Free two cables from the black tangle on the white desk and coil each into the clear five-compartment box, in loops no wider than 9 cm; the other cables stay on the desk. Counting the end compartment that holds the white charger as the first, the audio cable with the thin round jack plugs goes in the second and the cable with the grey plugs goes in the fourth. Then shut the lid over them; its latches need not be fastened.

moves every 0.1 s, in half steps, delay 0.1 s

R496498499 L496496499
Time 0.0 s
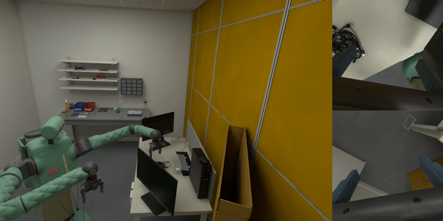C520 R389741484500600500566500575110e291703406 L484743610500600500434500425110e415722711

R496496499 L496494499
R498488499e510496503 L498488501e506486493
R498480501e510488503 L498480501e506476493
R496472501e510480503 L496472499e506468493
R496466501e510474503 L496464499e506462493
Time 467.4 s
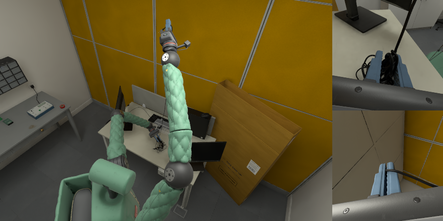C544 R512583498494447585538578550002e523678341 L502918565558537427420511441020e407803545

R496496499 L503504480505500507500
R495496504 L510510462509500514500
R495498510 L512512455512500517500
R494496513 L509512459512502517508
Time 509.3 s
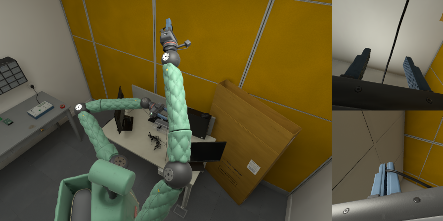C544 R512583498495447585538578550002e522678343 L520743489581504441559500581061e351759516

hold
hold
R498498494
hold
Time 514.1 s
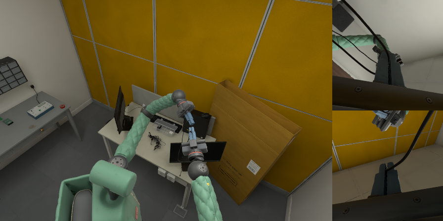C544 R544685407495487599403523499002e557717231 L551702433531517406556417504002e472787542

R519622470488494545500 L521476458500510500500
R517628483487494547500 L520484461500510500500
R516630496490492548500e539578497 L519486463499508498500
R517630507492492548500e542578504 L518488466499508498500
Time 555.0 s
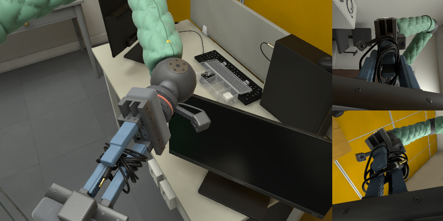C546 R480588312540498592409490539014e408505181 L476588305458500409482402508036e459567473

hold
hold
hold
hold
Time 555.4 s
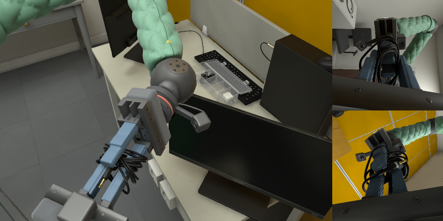C546 R480588312540498592409490539014e408505181 L476588305458500409482402508036e459567473

hold
R496500495504500505497e510520490
R495502496506500512496e510534480
R497504498506500512509e511540476 L498498499500500500497
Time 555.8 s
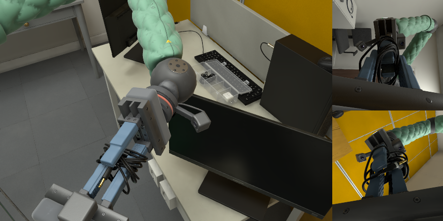C546 R480589312540498592409486539011e408508178 L476588305458500409482402508036e459567473

R497504498504500511500e510540477 L498496499500500497509
R495502496504500511500e507538475 L497494500500500497500
R492502494504500508497e505540474
R492502491498500499500e501540473 L497494500500500500509
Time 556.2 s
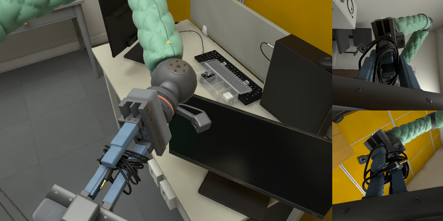C546 R480589312540498592410479539014e408515173 L476589305458500409482402508037e459567473

R492502491495500491509e502530481
R492502491498500499500
R493502492503500510500
hold
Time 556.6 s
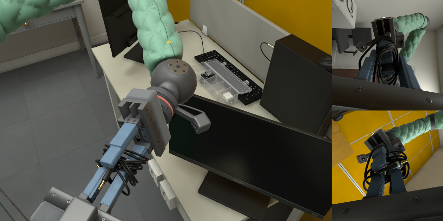C546 R479589311540497592410481539012e407518170 L476589304458500409482402508037e459567473

R494502495500500503497
R494502495499500502500
hold
hold
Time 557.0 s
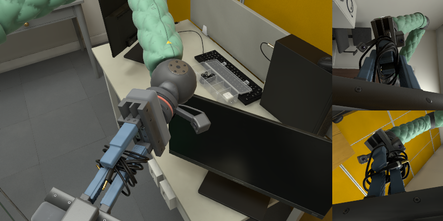C546 R480589311540498592410479538010e407518169 L476589305458500409482402508037e459567473

R496498499500500500500 L497498498500500500500
hold
hold
R496496499500500500503 L496496499
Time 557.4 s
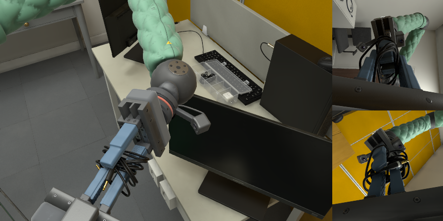C546 R480589311540497592410479538010e407519169 L476589304458500409483402508037e459567473

hold
R494498498500500503500
R494500495501500506500 L499496502500498497500
R493502492499500502500 L500494503
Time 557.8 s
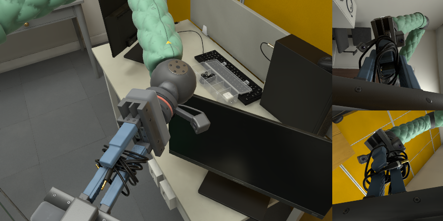C546 R479589311540498592410478538012e407518169 L476589305458500409482402508037e459567473

R493502490495500491500 L500494503500498497500
R491502488495502491500
R491502488500502503500
R493502490503500510500
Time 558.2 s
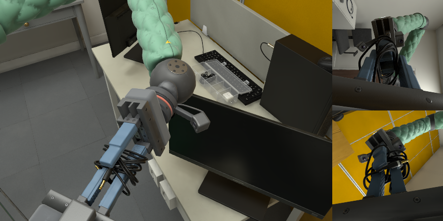C546 R479589310540498592410482539012e406518169 L476588305458500409481402509037e459567473

R493502490497500498500e503502502
R493502490
R492502491500500503500
R493502492503500512500
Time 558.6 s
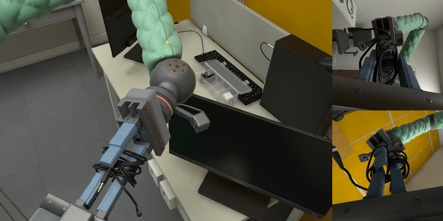C546 R479589309540498592410481538012e405519167 L476588305459500409481402509037e459567473

R494500495503500510497
hold
hold
R494500498
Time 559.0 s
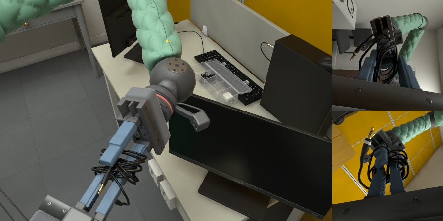C546 R478589309540498592410477538009e405519167 L476588305458500409481402508037e459567473

hold
hold
hold
R494500498500500500503
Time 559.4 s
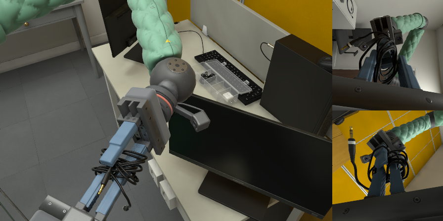C546 R478589309540498592411477538009e405519167 L476588305458500409481402508037e459567473

hold
hold
hold
hold
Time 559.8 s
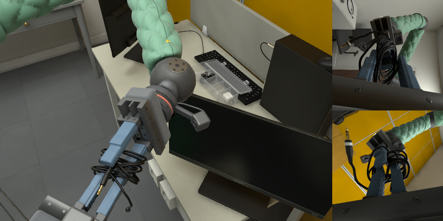C546 R478589309540498592410477538012e405519167 L476588305459500409481402508037e459567473

hold
R494498498497500498500 L500496497506498495510
R495498496496500495500 L501498496513496493507
R494498498495500491500 L498496496520494490500
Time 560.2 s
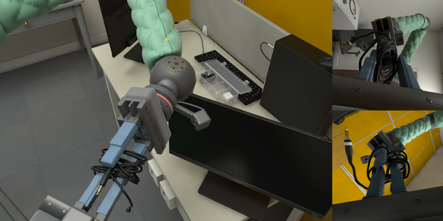C546 R478589308540498592410479538012e405519167 L477589305460506409478402503047e459565473

R494498498494500488500e510498510 L496498495523494490500
L495498494524494488500
L494500495526494490500
L494498495523496490500e503422477
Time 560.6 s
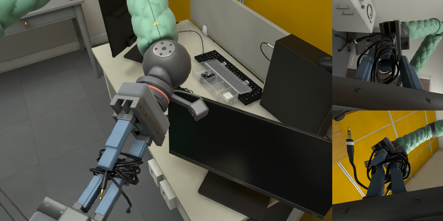C546 R478589308540499592409485539012e405518167 L476589304464522409472405488044e458557473

L495498496520496490500e500408470
L495498496519496492500e496402469
L495500496519496492500e495408464
L496500499516496492500e494412462
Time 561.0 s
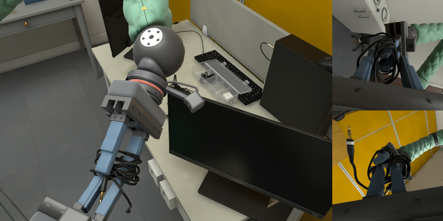C546 R478590308540499592409485539012e405518167 L476589304469537412467410473044e456538469

L497500500512498494500
L497500500
R497500498504502505500
R496498495504500508500 L497498500501498498497
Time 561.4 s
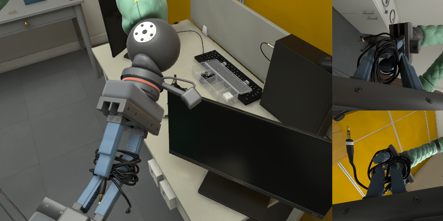C546 R478590308540498592410483539012e405518167 L476590304472544415464413467044e453525465

R493498492498500499500e500518490
R492496491497500490500e499522484 L495496496500500500497
R490496490501500498500e500522487
R493496490504500508500e500516493
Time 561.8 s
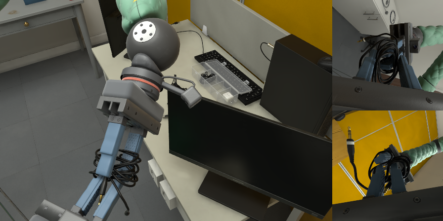C546 R477590307540498592409484539012e403521164 L476590304472544415464413466040e453525464

R493496492500500500500e500520490 L496496499
R493496492496500492500e500524487 L496496502501500498497
R495498491500500500500 L496496502501500498496
R495496491505500506500 L496496499500500500490
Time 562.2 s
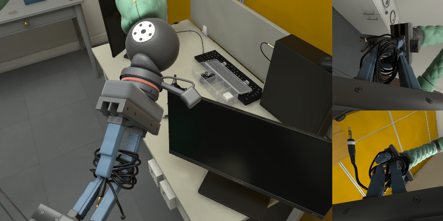C546 R477590306540499592409484539013e402524162 L476589304472545415464413466036e453524464

R493496490501500498500e499520489
R493496490498500493500e497526485
R493496490502500501500 L496496502
R493496487505498509500 L498496503501502498503
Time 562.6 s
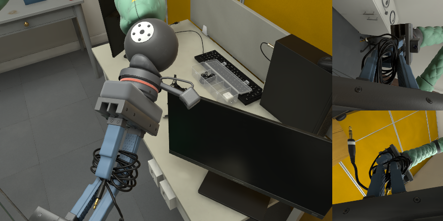C546 R476590305540499591410484540012e400527159 L476589303473544415465413466033e453524464

R493498490505498509500
R495498491
R495496494502500501500
L496496499500502497497
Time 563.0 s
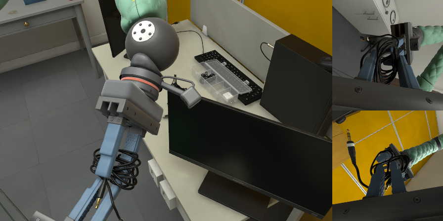C546 R476590304540498592410480539012e399527158 L476589304472545415464413466037e453524464

hold
L497498498500500500509
hold
hold
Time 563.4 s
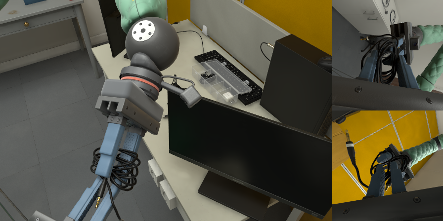C546 R476590304540498592410480539012e399528158 L476589303472544415464413466034e453525464

hold
hold
L496496499
R495498496502500504500e505516496 L496496499500500500497
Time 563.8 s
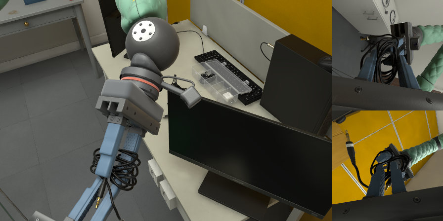C546 R476590304540498592410480539012e399527158 L476589303472544415464413466036e453524464

R495498494504500505500e501526488
R493498492501500498500e499532484
R493498492498500493500e498530486
R493498492500500500500e500522490 L496496499
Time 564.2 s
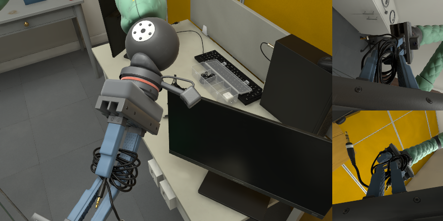C546 R476590303540498592410480539012e398531156 L476589303472544415464413467033e453525464

R493498492504500511500e501512496 L496496499501500498497
R492498494504500505500e503506500 L497494500501500498496
R492498494500500497500
R493498492502500501500 L496496499
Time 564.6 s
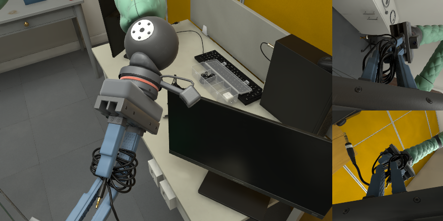C546 R475590302540498592411477538012e397534154 L476589303472545415464413466029e453524464

R493500492505500509500 L495496496500500500497
R492502491502500504500e500518493 L495496496
R492502491498500496500e499524489 L497494498
R492502491502500501500e500524493
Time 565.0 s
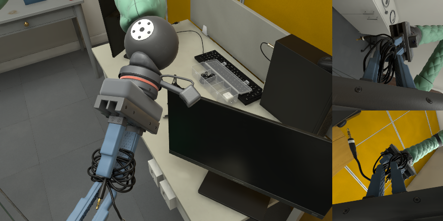C546 R474591300540498592411474538012e395535152 L476589303472545415464413466026e453524464

R492504491504500511500e497532488 L494494498500500500497e509496489
R492504491502500504500e495538484
R492502491498500496500e495536486
R492502491502500501500e495534486
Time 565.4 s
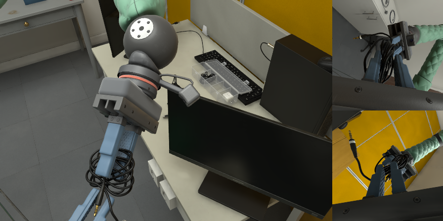C546 R473592298540499592412472538012e392543147 L475588303472545415464413466023e452523464

R492502491504500511500e498522493
R493502492504500505500e501508498
R492500494499500494500e503502502
R494498498498500493500e504502501
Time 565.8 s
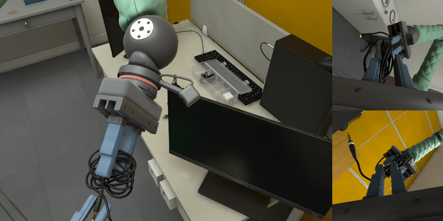C546 R473593296540498592412470537012e391546146 L475588303472545415464413466023e452523464

R496498499
hold
hold
hold
